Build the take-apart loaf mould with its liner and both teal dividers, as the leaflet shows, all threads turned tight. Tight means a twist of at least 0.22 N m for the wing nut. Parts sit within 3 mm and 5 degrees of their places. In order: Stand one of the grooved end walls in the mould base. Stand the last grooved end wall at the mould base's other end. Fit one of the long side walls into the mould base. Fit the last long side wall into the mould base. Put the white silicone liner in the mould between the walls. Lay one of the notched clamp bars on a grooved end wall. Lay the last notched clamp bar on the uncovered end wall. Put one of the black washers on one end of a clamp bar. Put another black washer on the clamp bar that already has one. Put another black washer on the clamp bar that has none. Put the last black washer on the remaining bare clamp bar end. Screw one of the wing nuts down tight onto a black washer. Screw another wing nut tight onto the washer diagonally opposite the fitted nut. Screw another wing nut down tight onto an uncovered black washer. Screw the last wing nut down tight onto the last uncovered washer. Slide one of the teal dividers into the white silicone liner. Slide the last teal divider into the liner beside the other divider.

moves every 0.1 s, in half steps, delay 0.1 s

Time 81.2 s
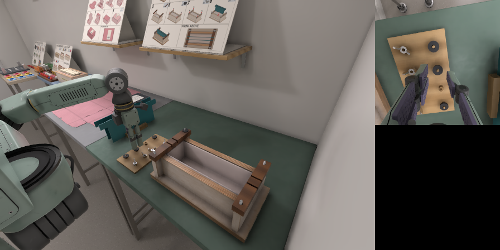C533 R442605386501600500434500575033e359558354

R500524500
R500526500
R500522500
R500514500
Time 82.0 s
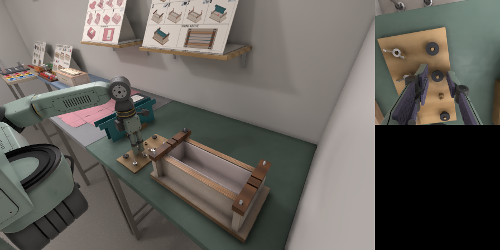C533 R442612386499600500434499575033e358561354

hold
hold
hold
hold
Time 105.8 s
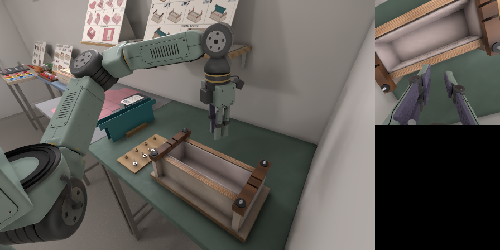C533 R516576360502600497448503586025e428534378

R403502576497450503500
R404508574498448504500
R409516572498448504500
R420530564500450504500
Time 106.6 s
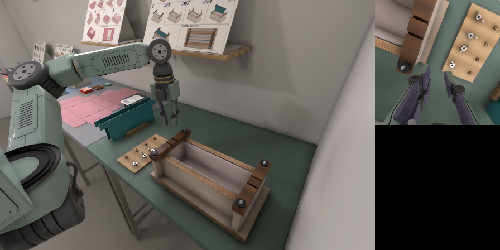C533 R478587389501600497403502526025e390539371

R469564523504470502500e472532498
R480548515504480502500
R488532508502490501500
R494516504
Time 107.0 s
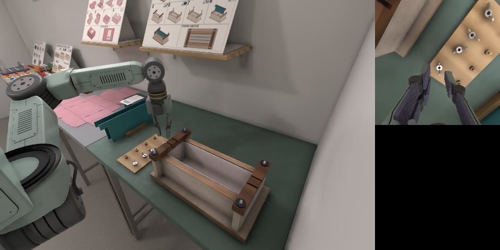C533 R471601394500600500400500502025e384547371

R499506502
R500502500500500500500
hold
hold
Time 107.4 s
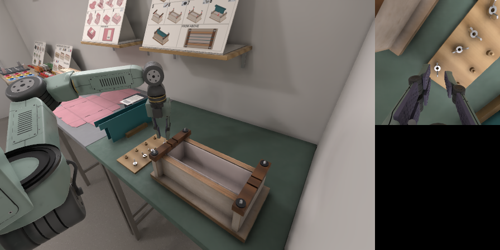C533 R470603394500600500400500500025e383548371

R501510498500498500500
R501522498
R501534498
R501540498
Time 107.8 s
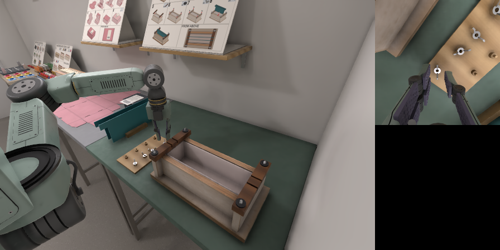C533 R470606394500600500400500500025e383549371

R500532500
R500518500
R500508500
hold
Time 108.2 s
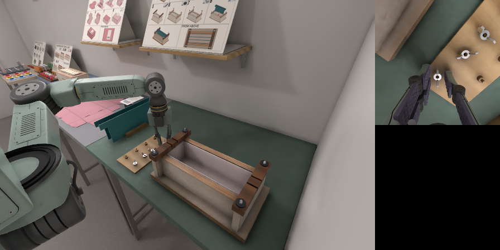C533 R470613394500600500400500500025e382552372

hold
R500500500502498501475
hold
R500500500500500500500
hold
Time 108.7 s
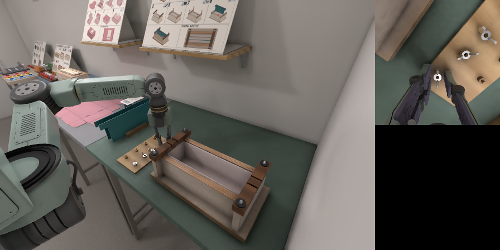C533 R470613394500600500400500499021e382551372

hold
hold
hold
hold
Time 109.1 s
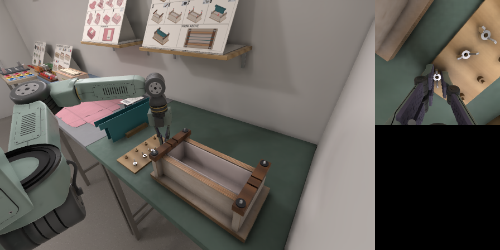C533 R470613394500600500400500499012e382552372

hold
hold
R503488499500498500500
R508474497500492500500
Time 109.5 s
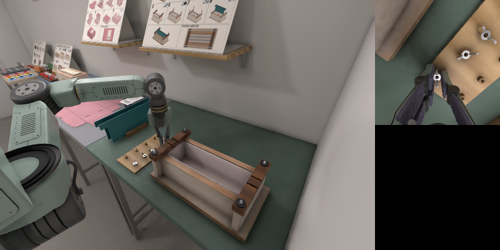C533 R470613394500600500400500499011e382552372

R518452491500480500500
R527432484500470500500
R538412480500458500500e537456502
R547400475500450500500e544466509
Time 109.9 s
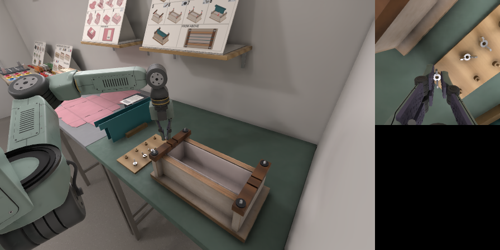C533 R474603392500600501401500485011e386545372

R548406472500450500500e549464508
R549420470498454499500e552474511
R549442465498462499500e552480511
R547466465497468501500e548476505
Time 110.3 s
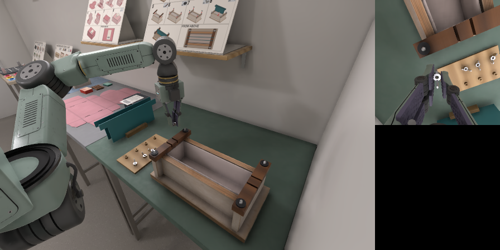C533 R483584387500600501411501454011e396538374

R538486469499476502500e540494510
R528498478500484500500e530516516
R516510490e514518513
R505516498e501512507
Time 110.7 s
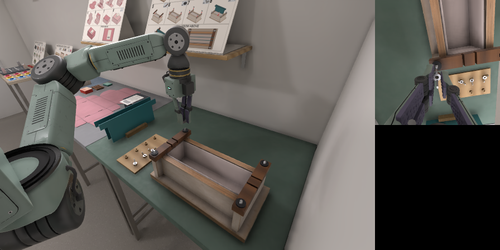C533 R493578380500600500424500435011e405536376

R501512498
hold
R500500500500498500500
hold
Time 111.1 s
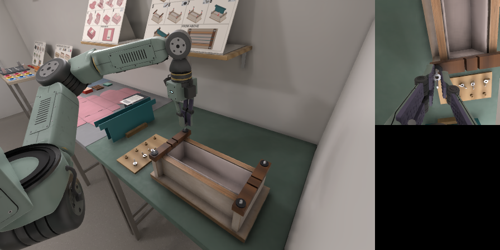C533 R494580379500600500425500434011e405538377

hold
hold
R498508499
R498514499
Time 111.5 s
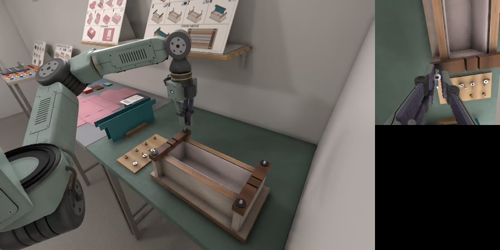C533 R494580379500600500425500434011e405538377

R498514499
R500512500
R500510500
R500506500
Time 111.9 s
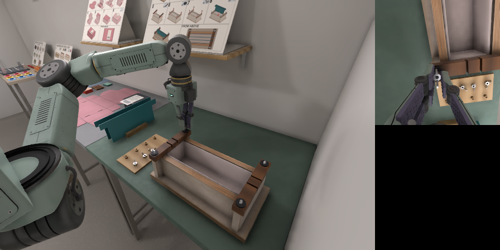C533 R493583379500600500425500434011e405539377

R500504500
R500504500500508500500
R500502500500548500500
R499502502500588500500
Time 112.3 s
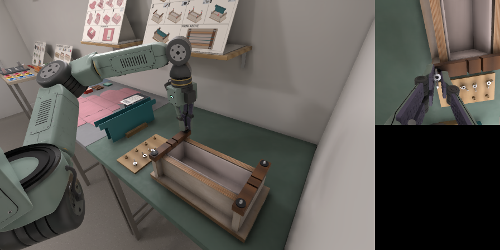C533 R493584379500600500421500439011e405540377

R499502502500606500500
R499502502500608500500e505522509
R499502502500612500500
R499502502500610500500e499504502
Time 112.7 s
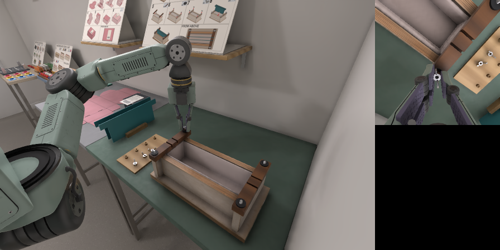C533 R493584379500600500401500514011e406546380

R499502502500612500500e501494498
R499502502500610500500e497492497
R499502502500608500500e502502501
R500502500500608500500e502502501
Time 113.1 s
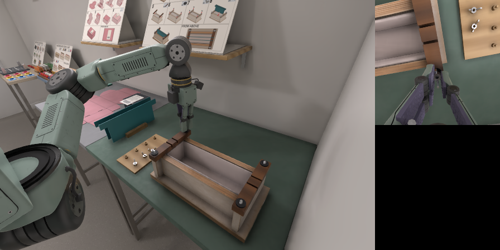C533 R493584380500600500444500583011e406546381

R500502500500612500500e504504502
R500502500500610500500e502502501
R500502500500610500500e504504502
R500502500500610500500e502500501
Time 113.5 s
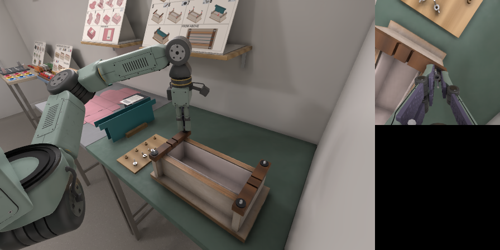C533 R494584380500600500525500597011e406547381

R500502500500608500500e499492497
R500502500500608500500e503498499
R500502500500610500500e503500499
R500502500500612500500e504502502
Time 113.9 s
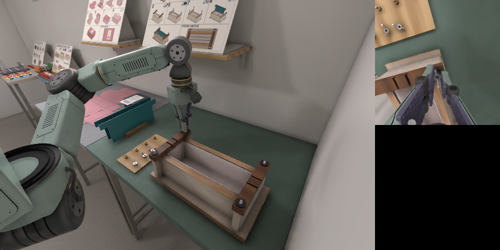C533 R494584380500600500588500547011e406547381

R500502500502610501500e502500501
R500502500502610501500e504504502
R500502500500608500500e502502501
R500502500500608500500e500500500
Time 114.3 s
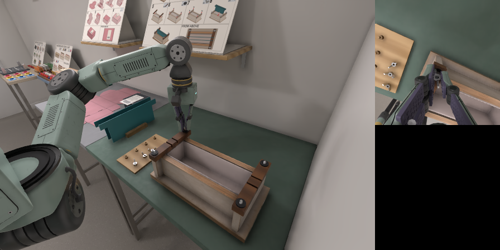C533 R494584379500600500594500465011e407547381

R500502500500608500500e499492497
R500502500500602500500e500500500
R500502500500564500500
hold
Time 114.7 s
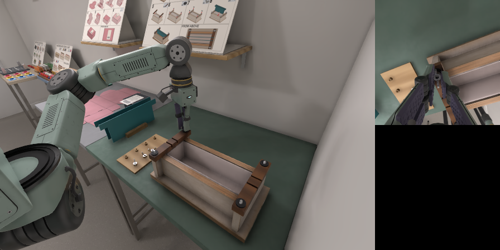C533 R494584379500600500544500410011e406547381

hold
R500502500500500500500
hold
R500502500500500500510
hold
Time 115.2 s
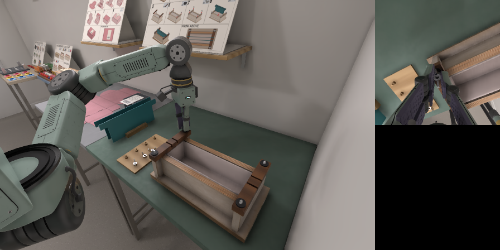C533 R494584379500600500540500408011e407547381

hold
hold
R500500500500490500518
R500500500500450500500
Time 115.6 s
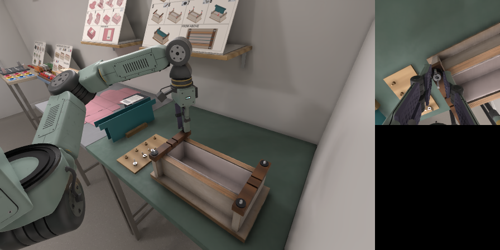C533 R494585379500600500541500409022e407548381

R500500500500410500500
R499500502500390500500
R499498502500384500500
R500500500500384500500e497476488
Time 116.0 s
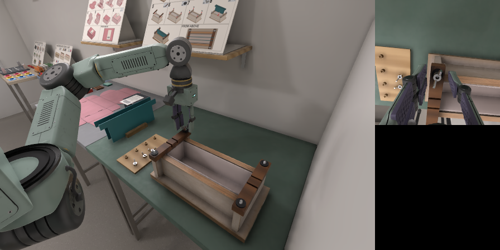C533 R494585379500600500590500455039e405542378

R502500501500388500500e500500500
R502500501500386500500e499494497
R499500502500384500500e498500499
R498500499500388500500e498510504
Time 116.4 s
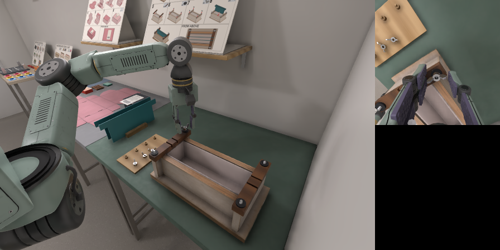C533 R494585380500600500592500540039e405538377

R500500500500386500500e499504502
R499500502500386500500e499502502
R499500502500384500500e499494497
R500500500500384500500e498500499
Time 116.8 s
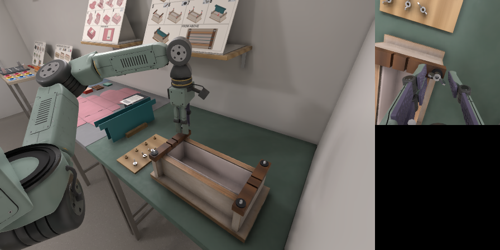C533 R494585380500600500529500596039e405539377

R498500499500386500500e498500499
R498500499500386500500e498500499
R498500499502386501500e500500500
R500500500500386500500e500500500
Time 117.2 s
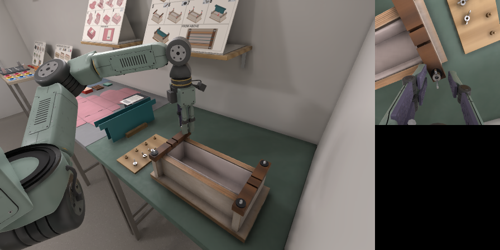C533 R493585380500600500445500583039e404538377

R500500500500386500500e501504503
R498500499500384500500e499504502
R501502498500384500500e501496498
R501500498500386500500e502500501
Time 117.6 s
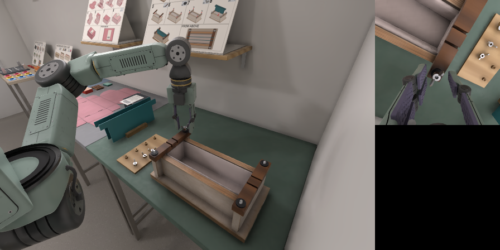C533 R493585379500600500401500510039e404539377

R500500500500388500500e499494497
R500500500500384500500e503498499
R500500500500384500500e499488493
R501500498500386500500e498472486
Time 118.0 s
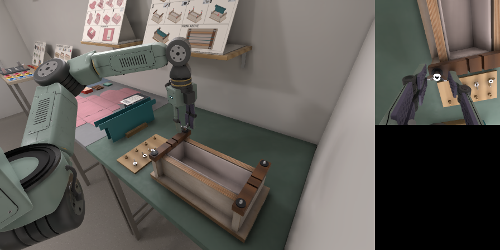C533 R493585379500600500428500430039e404538377

R501500498500394500461e499486493
R500500500500436500500
R502500501500480500500
R500500500500496500500
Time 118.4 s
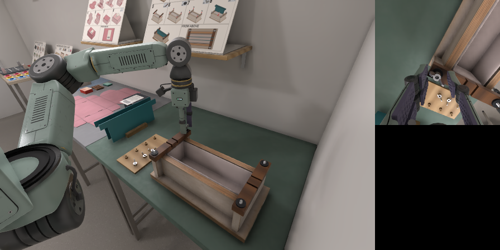C533 R493585379500600500482500402031e404535375

R500500500
hold
hold
hold
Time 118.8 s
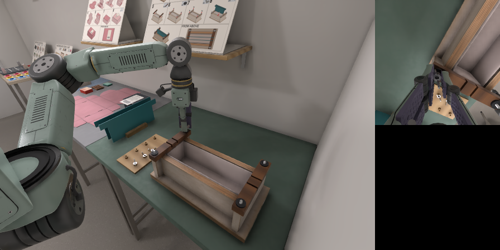C533 R494585379500600500482500402012e404534375

hold
hold
hold
hold
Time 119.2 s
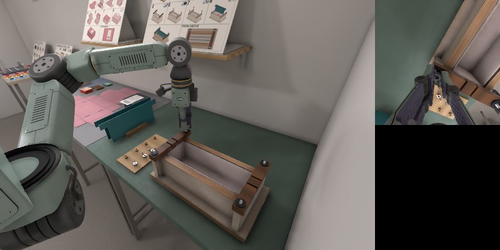C533 R494585379500600500482500402011e404535375

R500498500500548500500e502526514
R500498500500594500500
R499498502500608500500
R499498502501610498500
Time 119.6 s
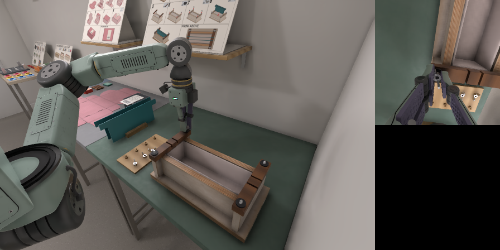C533 R493585379499600500440499420011e405539377

R499498502501608498500
R499498502500610500500e503518508
R499498502500608500500e498500499
R499498502500610500500e498498499
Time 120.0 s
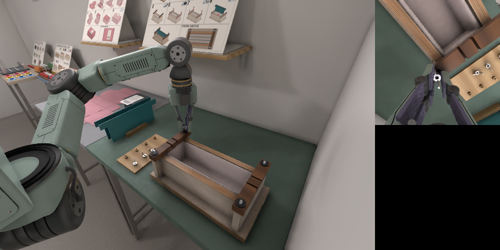C533 R493585379499600500402499480011e406547381

R499498502500610500500e500500500
R500498500498612499500e500500500
R500498500498610499500e500502500
R500498500500610500500e500500500
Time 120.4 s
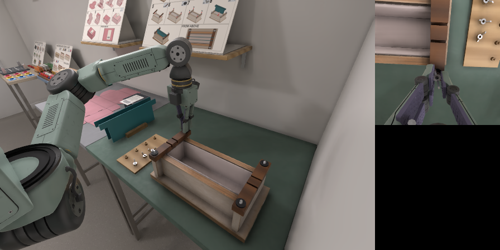C533 R493585379500600500427500568011e406547381

R500498500500608500500e499494497
R500498500498612499500e502502501
R500498500498608499500e502500501
R500498500500608500500e504504502
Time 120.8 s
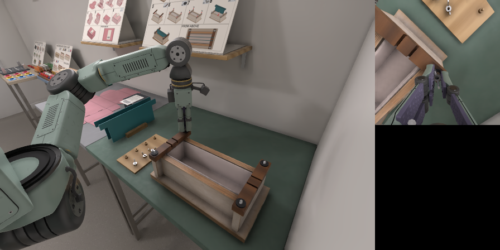C533 R494585380500600500502500600011e406547381

R500498500500612500500e502502501
R500498500499612502500e504502502
R500498500499612502500e501492498
R500498500499608502500e502500501
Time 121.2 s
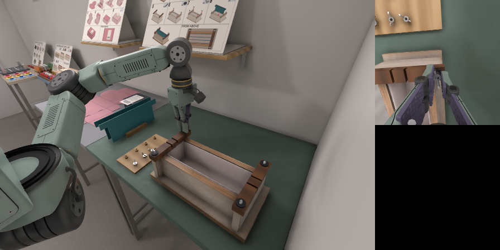C533 R494585380500600500576500565011e406547381

R500498500500608500500e501496498
R500498500499612502500e504504502
R500498500499612502500e503496499
R500498500500610500500e501494498
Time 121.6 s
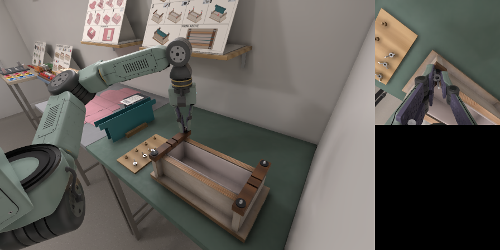C533 R494585379500600500599500486011e406548381

R500498500500608500500e501494498
R500498500500610500500
R500498500500612500500e502502501
R500498500502602501500
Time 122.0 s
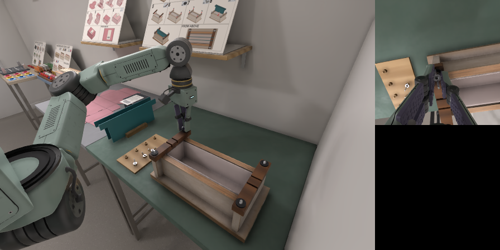C533 R494585379500600499557499418011e407549381

R500498500502564501500e501504503
R500498500500522500500
hold
hold
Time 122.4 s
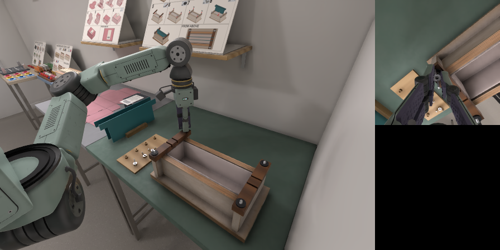C533 R494585379500600499520500402011e407549382

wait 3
R499496502
hold
hold
R500496500502498501510
hold
R500498500500500500500
hold
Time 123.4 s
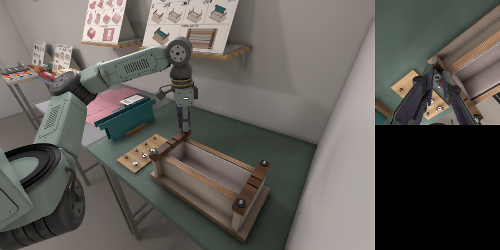C533 R494585379500600500521500402019e407548382

R500500500500474500518
R500500500500426500500
R500500500500394500500
R500500500500382500500e487450476
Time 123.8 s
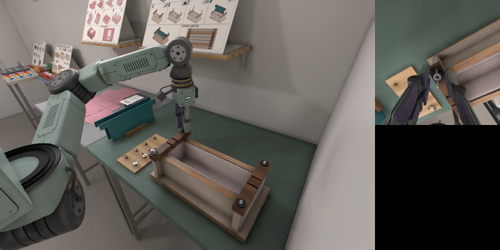C533 R494585379500600500545500411031e406546381

R499500502501384498500e491466482
R499500502501384498500e498482490
R501500503500382500500e499496497
R500500500500384500500e499494497
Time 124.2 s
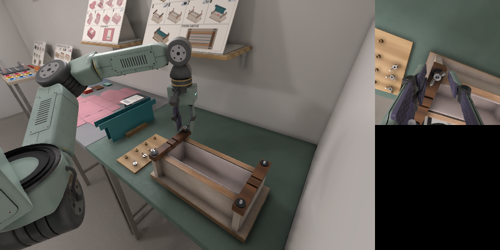C533 R494585379500600500598500480039e405538377

R500500500500382500500e500500500
R498500499500382500500e500508504
R500500500500382500500e498500499
R499500502500380500500e498500499
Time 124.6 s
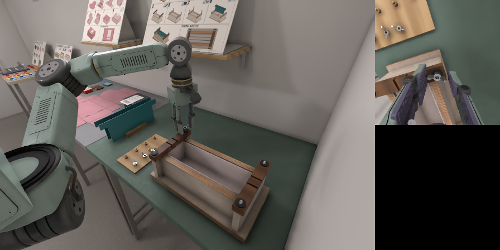C533 R494585379500600500578500563039e405539377

R499500502500380500500e497494497
R500500500500384500500e498498499
R498500499500382500500e500508504
R500500500500384500500e498500499
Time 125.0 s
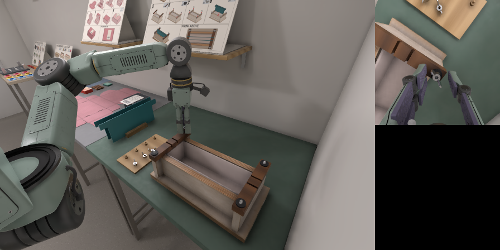C533 R493585380500600500497500600039e404538377

R500500500500382500500e498498499
R498500499500384500500e500508504
R498500499500382500500e500500500
R500500500502382501500e501498498
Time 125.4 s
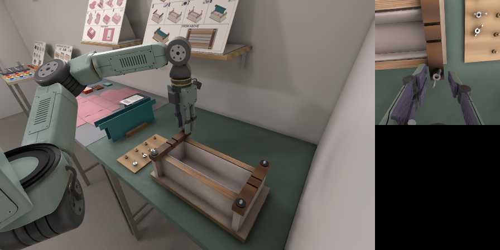C533 R493585380500600500421500562039e404539377

R501500498502382501500e502494496
R501500498500384500500e501496498
R500500500500382500500e500508504
R500500500500382500500e499494497
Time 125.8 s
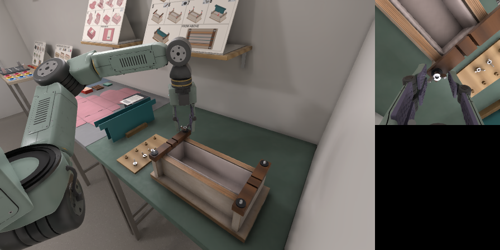C533 R493585379500600500403500477039e404538376

R501502498500384500500e497486492
R501500498500380500500e497486492
R500498500500410500461
R499498502500456500500
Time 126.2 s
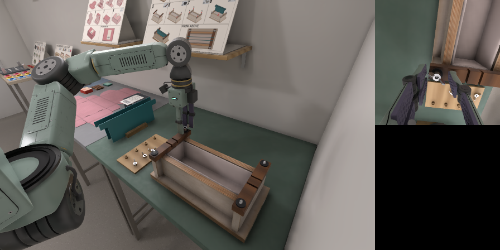C533 R493585379500600500458500409039e404536376

R500500500
hold
hold
R499500497500500500500
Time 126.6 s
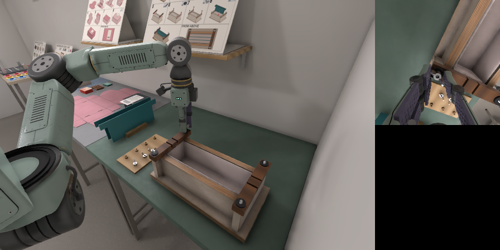C533 R493585380500600500476500403019e404534374

hold
hold
hold
hold
